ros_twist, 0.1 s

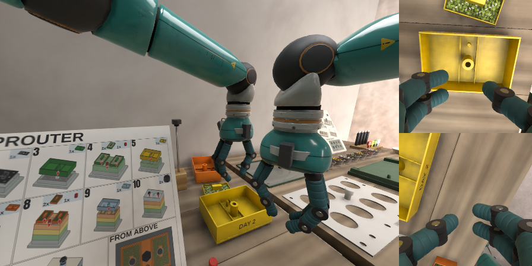R 405 -130 132, 0 -1 -100, -66 -75 1, 15, tips 0 -16 145, 12 16 146, -12 15 147. L 533 -73 141, -1 1 -100, 40 -92 -1, 37, tips 0 27 146, 12 -27 147, -12 -26 147. Base. Camera 201 4 313, 98 5 -20, 5 -100 0

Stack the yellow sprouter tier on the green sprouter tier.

right_twist: {linear: {x: 0.000, y: 0.000, z: 0.000}, angular: {x: 0.00, y: 0.00, z: 0.00}}
right_gripper: {position: 0.015}
right_thumb: {thumb_x: 0.000, thumb_y: 0.000, thumb_z: 0.000}
right_index: {index_x: 0.000, index_y: 0.000, index_z: 0.000}
right_middle: {middle_x: 0.000, middle_y: 0.000, middle_z: 0.000}
left_twist: {linear: {x: 0.001, y: -0.017, z: -0.143}, angular: {x: 0.00, y: 0.00, z: 0.00}}
left_gripper: {position: 0.037}
left_thumb: {thumb_x: 0.000, thumb_y: 0.000, thumb_z: 0.000}
left_index: {index_x: 0.000, index_y: 0.000, index_z: 0.000}
left_middle: {middle_x: 0.000, middle_y: 0.000, middle_z: 0.000}
cmd_vel: {linear: {x: 0.000, y: 0.000}, angular: {z: 0.00}}
